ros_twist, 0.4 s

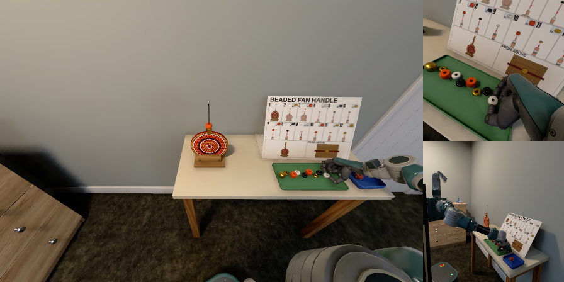R 248 -662 4, 13 39 -91, 95 -32 -1, 13, tips 17 27 106, 18 65 108, 7 44 74, -10 40 66, -21 39 59. Base. Head -25 42. Camera 126 -42 555, 67 -31 -67, -42 -91 0

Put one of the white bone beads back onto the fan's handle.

twist: {linear: {x: 0.000, y: 0.000, z: 0.000}, angular: {x: 0.00, y: 0.00, z: 0.00}}
gripper: {position: 0.008}
thumb: {thumb_x: 0.000, thumb_y: 0.002, thumb_z: -0.002}
index: {index_x: 0.001, index_y: -0.003, index_z: -0.002}
middle: {middle_x: 0.000, middle_y: 0.000, middle_z: 0.000}
ring: {ring_x: 0.000, ring_y: 0.000, ring_z: 0.000}
little: {little_x: 0.000, little_y: 0.000, little_z: 0.000}
cmd_vel: {linear: {x: 0.000, y: 0.000}, angular: {z: 0.000}}
head: {pan: 0.00, tilt: 0.00}
